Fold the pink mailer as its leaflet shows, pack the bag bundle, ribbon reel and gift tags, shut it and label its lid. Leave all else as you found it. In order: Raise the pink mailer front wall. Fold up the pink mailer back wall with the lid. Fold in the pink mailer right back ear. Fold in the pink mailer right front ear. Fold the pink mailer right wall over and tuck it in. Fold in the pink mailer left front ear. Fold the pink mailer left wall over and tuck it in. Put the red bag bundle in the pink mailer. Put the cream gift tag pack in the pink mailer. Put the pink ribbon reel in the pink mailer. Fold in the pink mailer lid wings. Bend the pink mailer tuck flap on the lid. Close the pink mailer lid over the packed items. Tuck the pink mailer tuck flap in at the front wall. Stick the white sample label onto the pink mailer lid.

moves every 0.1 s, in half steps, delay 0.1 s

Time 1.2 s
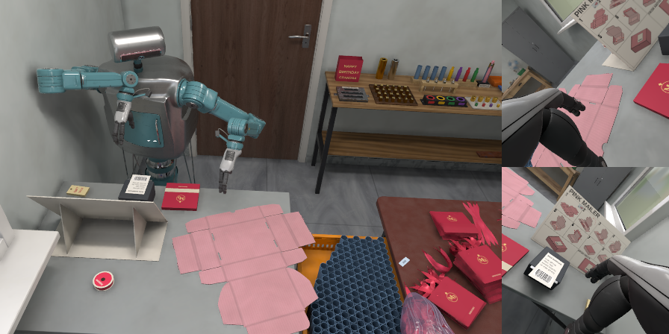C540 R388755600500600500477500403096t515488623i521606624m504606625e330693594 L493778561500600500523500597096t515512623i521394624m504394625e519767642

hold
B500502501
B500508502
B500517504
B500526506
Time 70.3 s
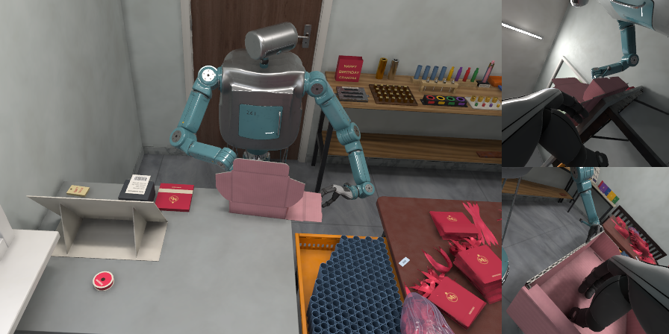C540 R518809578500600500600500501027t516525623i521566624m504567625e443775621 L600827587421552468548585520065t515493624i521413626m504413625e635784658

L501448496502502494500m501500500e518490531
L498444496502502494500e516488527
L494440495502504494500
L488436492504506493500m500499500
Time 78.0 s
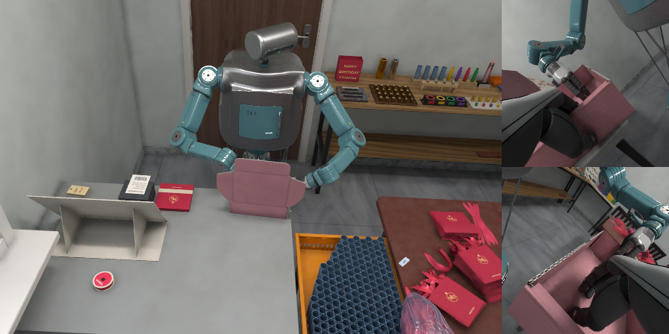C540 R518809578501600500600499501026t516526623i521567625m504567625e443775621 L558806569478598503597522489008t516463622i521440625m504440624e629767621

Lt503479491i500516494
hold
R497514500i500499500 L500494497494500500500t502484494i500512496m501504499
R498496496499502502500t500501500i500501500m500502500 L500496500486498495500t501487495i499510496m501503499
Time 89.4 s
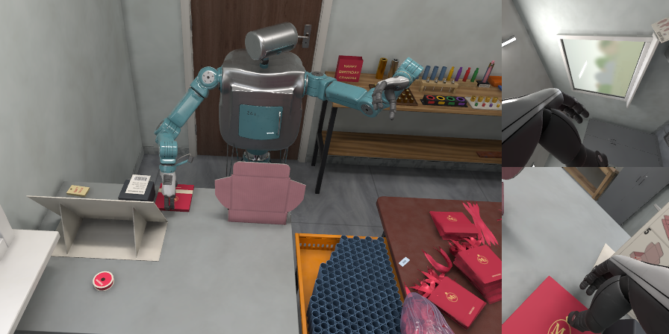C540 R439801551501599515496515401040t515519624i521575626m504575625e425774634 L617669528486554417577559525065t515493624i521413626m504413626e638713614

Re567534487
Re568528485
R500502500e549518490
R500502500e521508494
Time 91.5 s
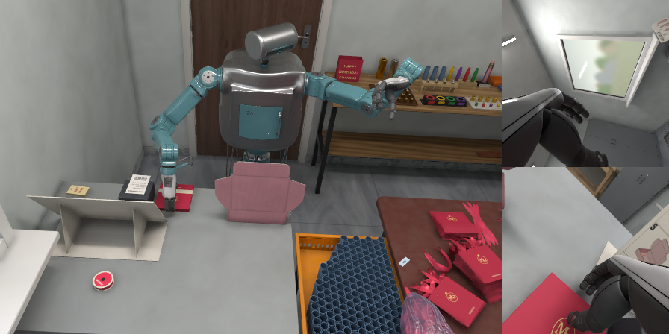C540 R439805552501599515496515401040t515519624i521575626m504575625e418769636 L617669528486554417576559525065t515493624i521413626m504413626e638713614

R507512525500494500500
R516510530500490500500
R522508533500486500500
R526508534500482500500t501498501
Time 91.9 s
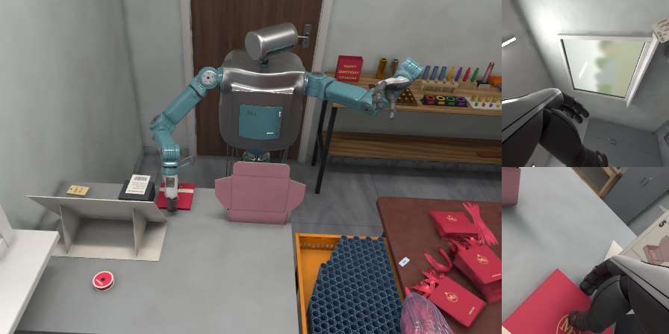C540 R441807556500599515500515401039t514520624i521575626m504575625e416770639 L617669528486554417576559525065t515493624i521413626m504413626e638713614

R528508532500482500500t502497501
R523508528500484500500
R517504520500488500500i500499500
R511488512t503498500
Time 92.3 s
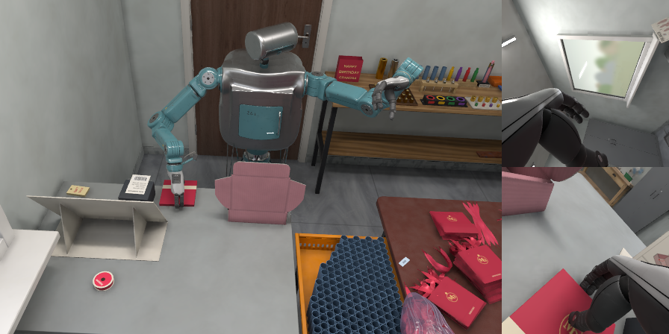C540 R446807561498599515512515402041t514520624i521576626m504575625e414770643 L617669528486554417576559525065t515493624i521413626m504413626e638713614

R502470510496498499500t503498500
R490460526481496494500t501500500
R482466548470494492500t499501500
R481478558465492491500e439454609
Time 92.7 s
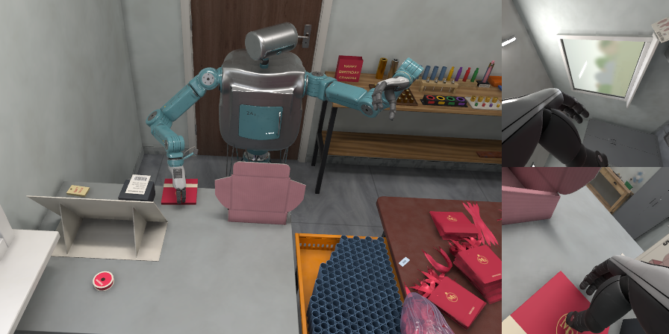C540 R446802565499600509516509402042t516518625i521575626m504575625e411769647 L617669528486554417576559525065t515493624i521413626m504413626e638713614

R484488555467492492500e446442607
R488494550468490491500e463448600
R489496549471490491500e484470597
R489498549473492492500
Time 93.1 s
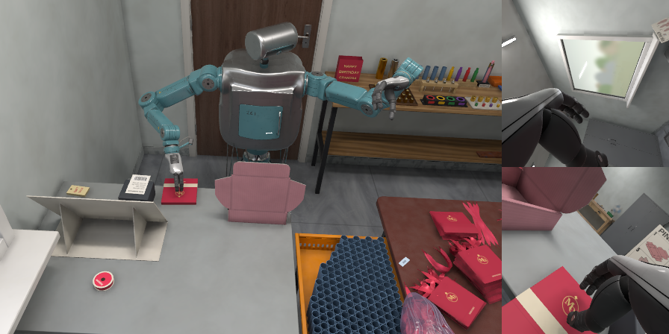C540 R443799575506599485522484404041t515519625i521575626m504575625e400758670 L617669528486554417576559525065t515493624i521413626m504413626e638713614

R486498549471494493500
R484500558465492491500
R482502569457492489500
R481506574451496489500
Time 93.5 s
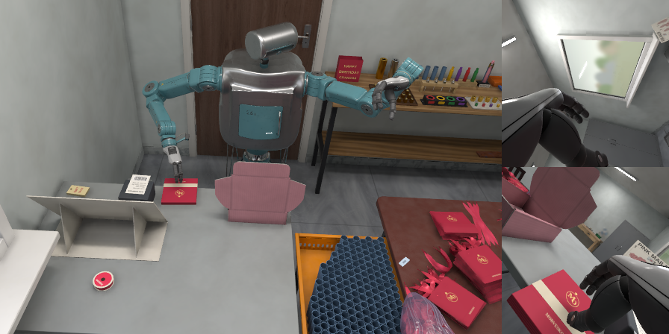C540 R441798585514592463526461412041t515519625i521575626m504575625e402756691 L617669528486554417576559525065t515493624i521413626m504413626e638713614

R484510571451502489500
R490518563451506489500
R496526560452508488500
R501530554452512488500
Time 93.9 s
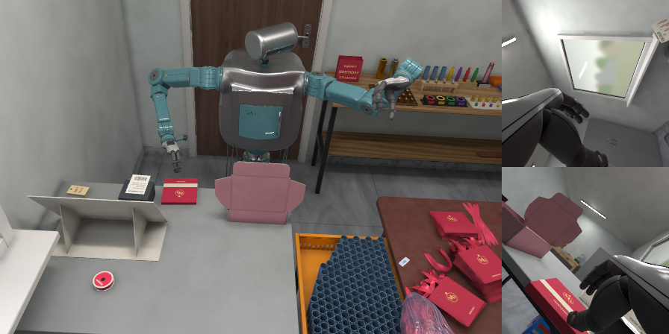C540 R438798599520572433522430432041t515519625i521575626m504575625e406749708 L617669528486554417576559525065t515493624i521413626m504413626e638713614

R506532548452514488500
R511536533454516489500
R512542516458514490500
R513538488473508492500
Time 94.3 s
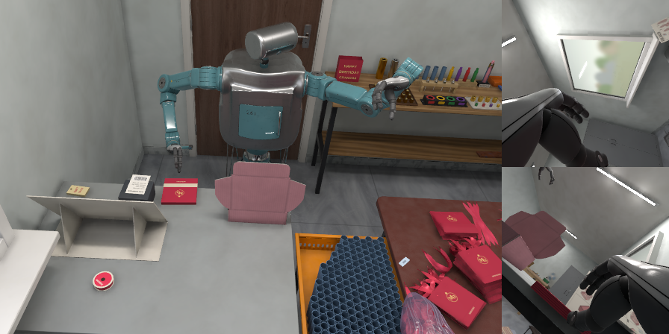C540 R438804608517543411509410458041t515519625i521575626m504575625e416761714 L617669528486554417577559525065t515493624i521413626m504413626e638713614

R511528467
R504514471
R499506489
hold
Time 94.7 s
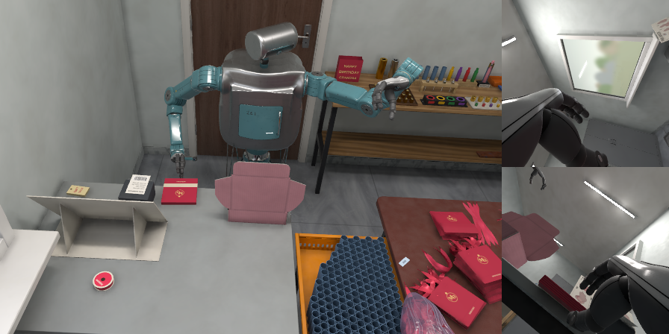C540 R440810603515530406504405470041t515519625i521575626m504575625e422773708 L617669528486554417577559525065t515493624i521413626m504413626e638713614

R500500500
R501500498t500502500i500497500m500498501
R504500490500504500500t500505500i500494500m500496501
R507502477500506500500t500505500m500495500
R509502463500510500500t500505500i500494500m500494500
